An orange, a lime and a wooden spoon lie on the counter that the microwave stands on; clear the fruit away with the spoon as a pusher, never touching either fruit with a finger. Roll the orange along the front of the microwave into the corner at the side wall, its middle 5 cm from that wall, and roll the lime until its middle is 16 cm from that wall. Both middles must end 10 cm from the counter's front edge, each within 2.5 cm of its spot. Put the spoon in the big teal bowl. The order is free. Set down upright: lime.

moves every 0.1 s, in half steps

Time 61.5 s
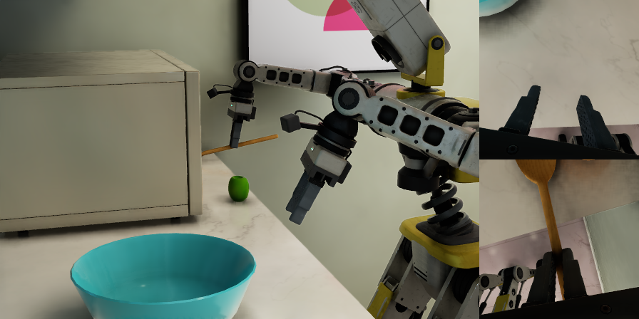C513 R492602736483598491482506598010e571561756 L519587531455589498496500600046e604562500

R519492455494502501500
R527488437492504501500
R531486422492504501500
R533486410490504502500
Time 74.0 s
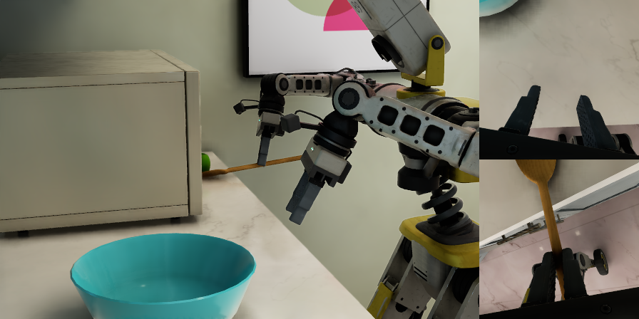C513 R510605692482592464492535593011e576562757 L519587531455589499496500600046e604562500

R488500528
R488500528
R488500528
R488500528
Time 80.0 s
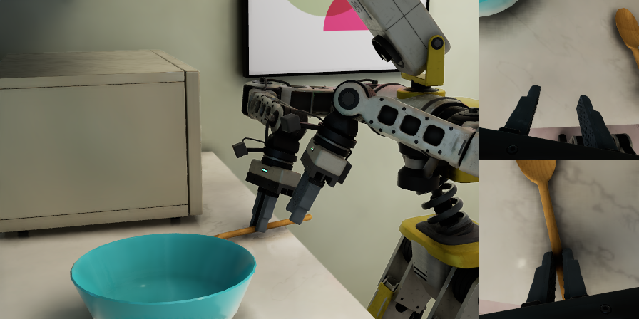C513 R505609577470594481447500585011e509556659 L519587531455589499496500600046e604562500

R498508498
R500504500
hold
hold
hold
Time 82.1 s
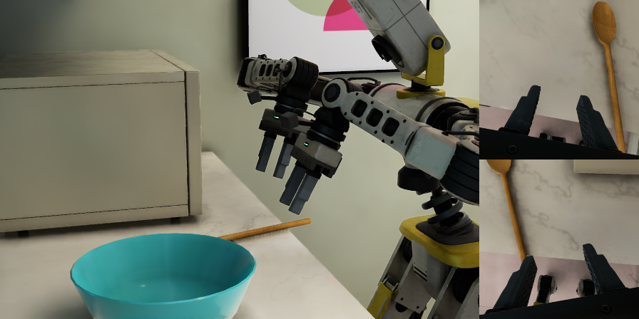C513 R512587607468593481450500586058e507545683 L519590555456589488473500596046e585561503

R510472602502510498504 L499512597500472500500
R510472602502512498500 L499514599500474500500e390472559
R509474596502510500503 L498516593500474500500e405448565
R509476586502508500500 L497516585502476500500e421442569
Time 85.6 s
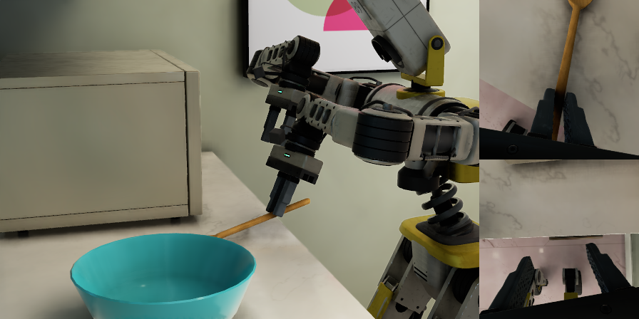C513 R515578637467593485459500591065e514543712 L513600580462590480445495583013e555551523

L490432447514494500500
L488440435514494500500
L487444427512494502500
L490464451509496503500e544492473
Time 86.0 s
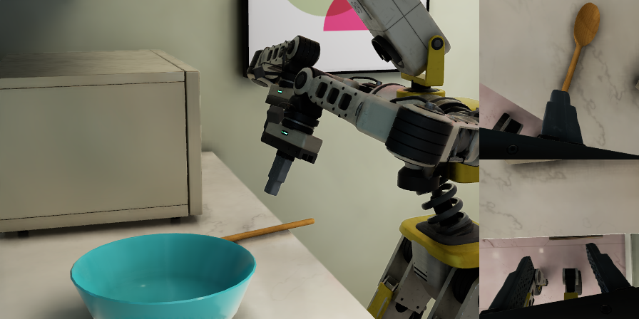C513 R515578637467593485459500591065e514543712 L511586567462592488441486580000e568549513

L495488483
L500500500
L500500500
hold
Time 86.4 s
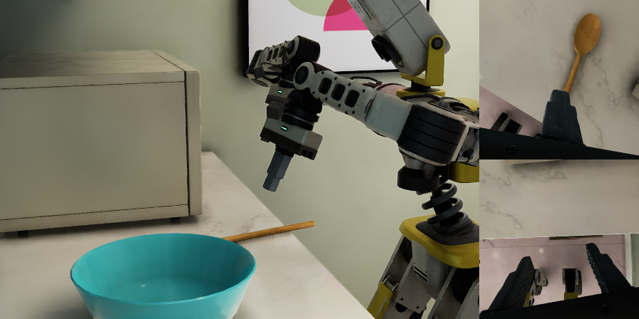C513 R515578637467593485459500591065e514543712 L510585565461592489441485579000e570548512

L500502502500500500510
L499506508498502500508
L498514514492506499521
L498524525488510498500
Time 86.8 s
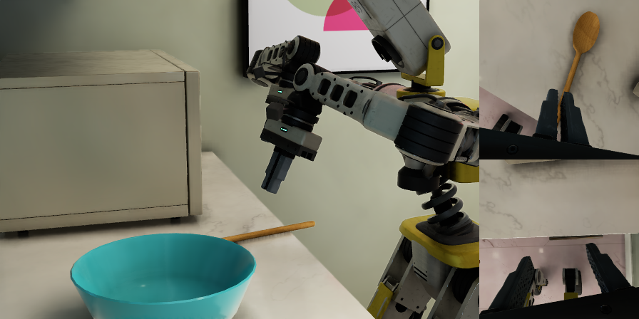C513 R515578637467593486459500591065e514543712 L510585566461591488442485580006e568548513

L497532531486512498527
L495538533484512500500
L492544529484510500507
L487548518488508500500
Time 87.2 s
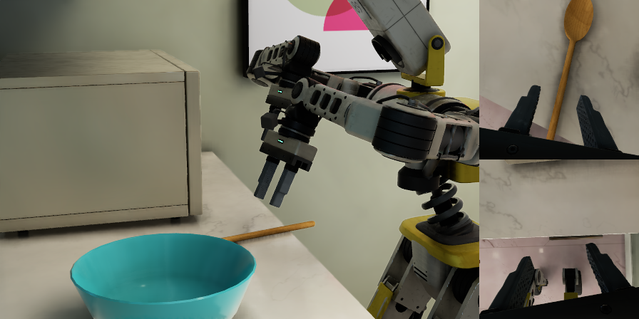C513 R515578637467593486459500591065e514543712 L509594573460590480449497586046e560549518

L483548507492506499500
L481544497
L485536492
L489526494
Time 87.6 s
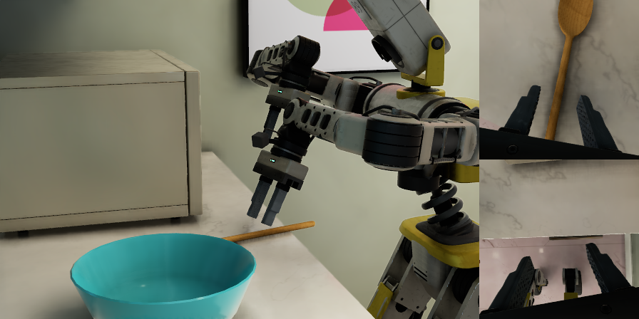C513 R515578637467593485459500591065e514543712 L505604573460589478451500587046e557553520

L493514497
hold
hold
hold
L500504500
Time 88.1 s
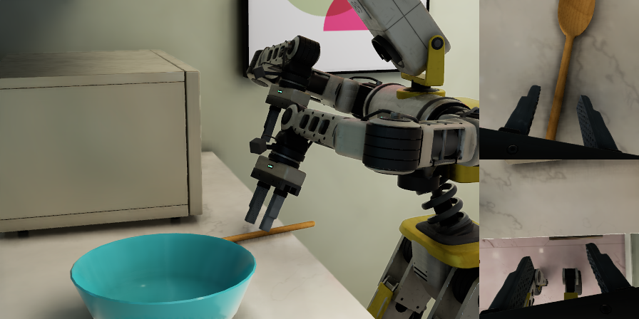C513 R515578637467593485459500591065e514543712 L504605573460589478451500587046e557554520

L500510500
L500516500
L500520500
L500518502
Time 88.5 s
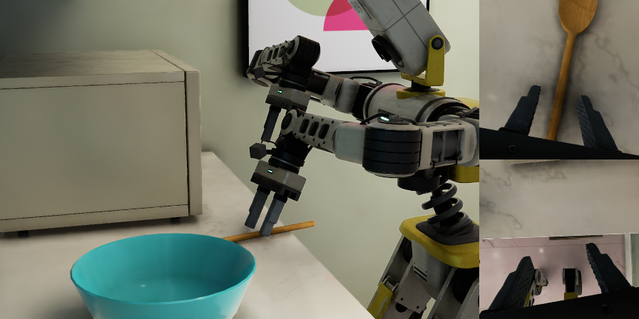C513 R515578637467593485459500591065e514543712 L504608573460589478451500587046e557556520

L498512502
hold
L500502500
hold
hold
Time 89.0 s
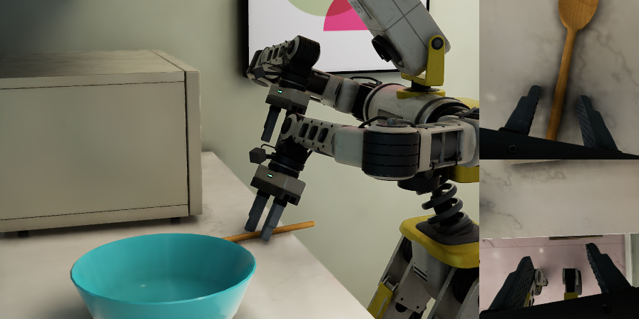C513 R515578637467593485459500591065e514543712 L504610573460589478451500587046e556557520

L500500500500500500460
L500500500500500500460
L500500500500500500469
hold
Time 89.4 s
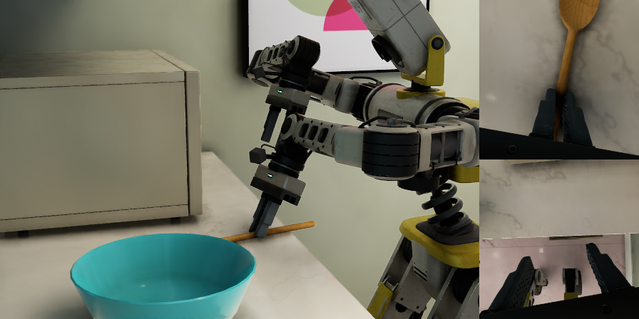C513 R515578637467593485459500591065e514543712 L504610573460589478451500587010e556557520

L500496498
L502492498
L501478494500502498500e507484495
L502460486497506496500e515474490
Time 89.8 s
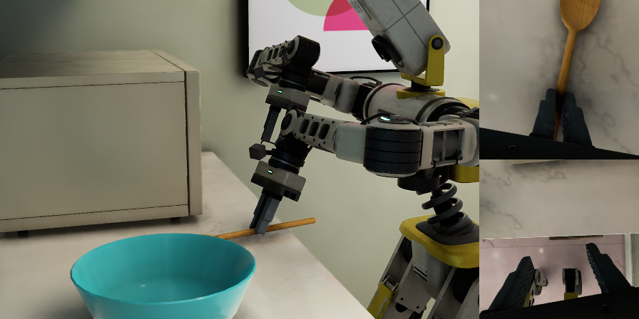C513 R515578637467593485459500591065e514543712 L504607572461589478453501588010e557555520

L502446471495510497500e526468484
L503438455495512495500
L502436437495512495500
L500442423495512495500
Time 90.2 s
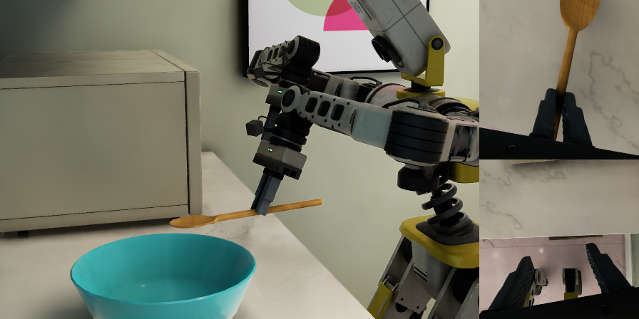C513 R515578637467593485459500591065e514543712 L505594561462590479461505592010e565549514

L499448413493512495500
L498450409493510495500
L498452407493510495500
L498456405493512495500
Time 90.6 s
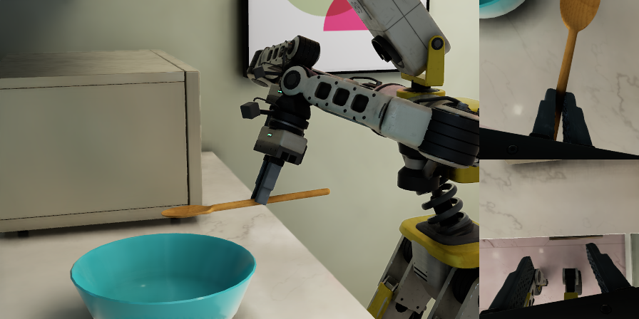C513 R515578637467593485459500591065e514543712 L505583541464591478469511594010e577548508

L497460401493512495500
L495468400491512493500
L494474396491512491500e525496492
L494480394490512489500e519494495
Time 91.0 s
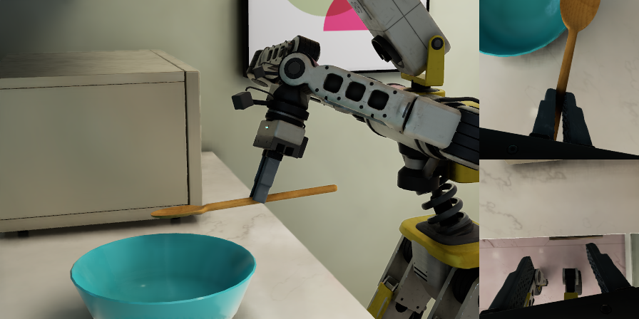C513 R515578637467593485459500591065e514543712 L503577519467591476478518596010e584548505

L494486394490512489500
L492490394490510489500
L489498401490510487500
L485508413491510483500
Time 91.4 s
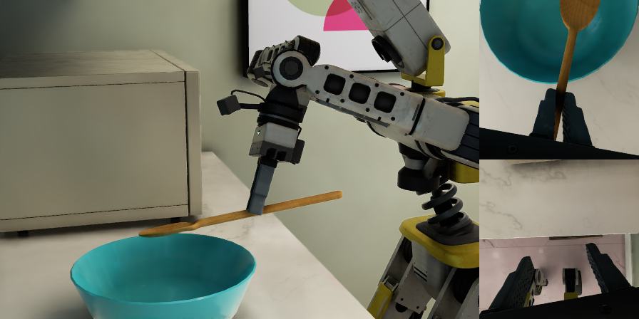C513 R515578637467593485459500591065e514543712 L502575497474593473488525596010e584548505

L479518428491510479500
L473528443492508475500
L470534460494506473500
L467536473496504474500
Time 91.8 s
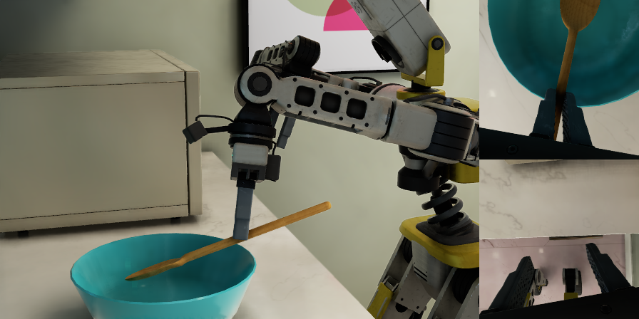C513 R515578637467593485459500591065e514543712 L496581485490595470498530595010e573547510

L473534484496504476500
L481530493497504480500
L488526500498502488500
L492520501
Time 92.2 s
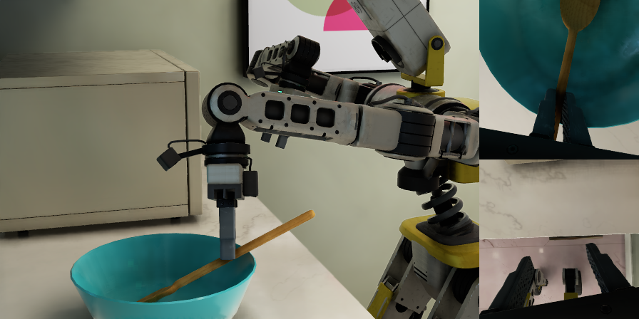C513 R515578637467593485459500591065e514543712 L493588484501595469504531595010e561548518

L496514501500500498500
L498510500
L498506502
hold
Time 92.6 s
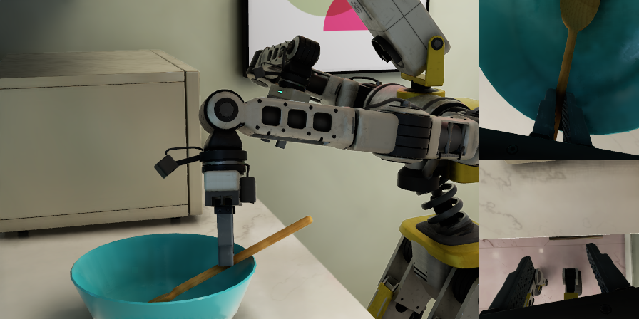C513 R515578637467593485459500591065e514543712 L492590484502595469504531595010e560549518

hold
L500500500500500500523
hold
hold
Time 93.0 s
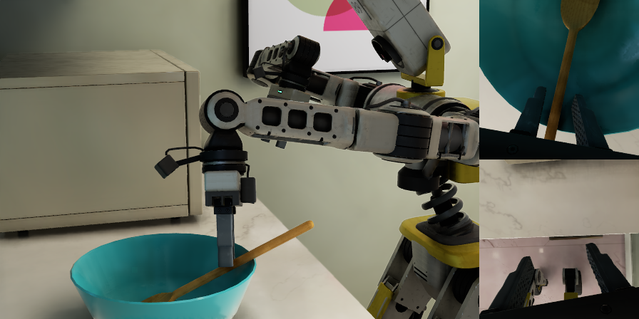C513 R515578637467593485459500591065e514543712 L492590484502595469504531595033e560549518

hold
L500498500
L501490504
L501480508500500502504
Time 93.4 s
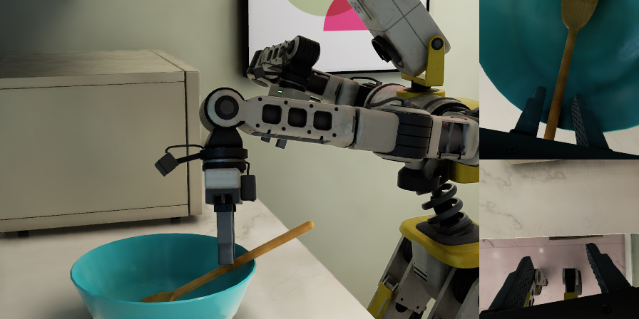C513 R515578637467593485459500591065e514543712 L492589484502595469504531595033e560549518

L506462515
L513448520501502504504
L525436529502504510500
L538432535502504516504
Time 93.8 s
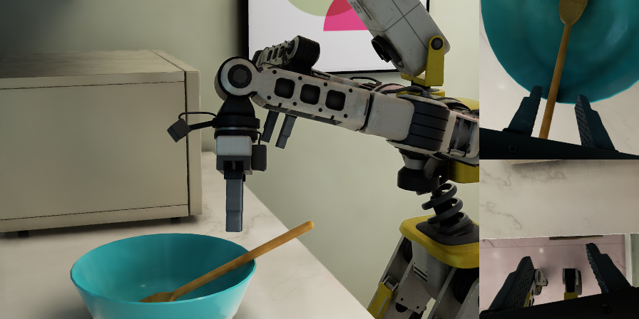C513 R515578637467593485459500591065e514543712 L496576489496595469504531595045e565545515

L553430540503506522500
L562434545504508524503
L559440544504508524500
L552448537503508522500
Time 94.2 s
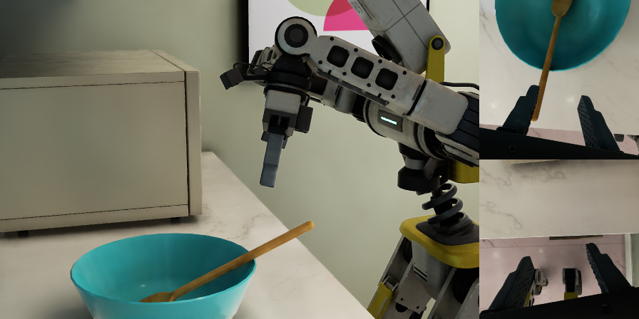C513 R515578637467593485459500591065e514544712 L508563498477593472504530595048e583543507

L538462526502506516500e549494486
L523476517503502510500e529496493
L509490509
L502498502
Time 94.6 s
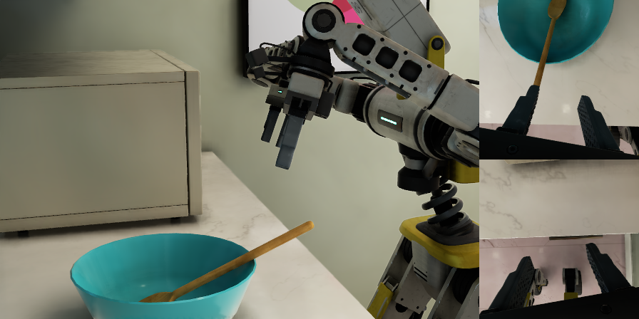C513 R515578637467593485459500591065e514544712 L513558502471592473504529596048e590543505

hold
hold
hold
hold
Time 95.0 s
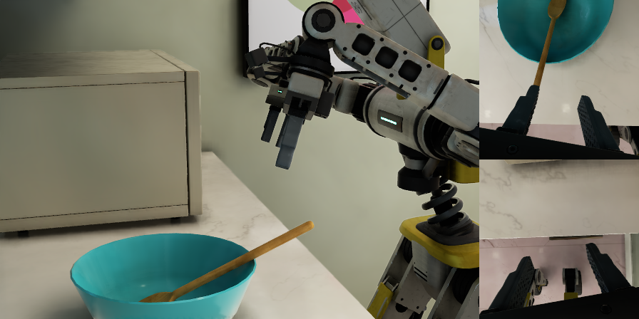C513 R515578637467593485459500591065e514543712 L513558502471592474504529596048e590543505

hold
hold
hold
hold
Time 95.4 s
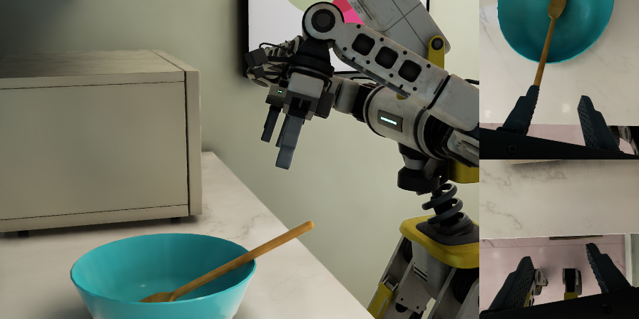C513 R515578637467593485459500591065e514543712 L513558502471592474504529596048e590543505

done
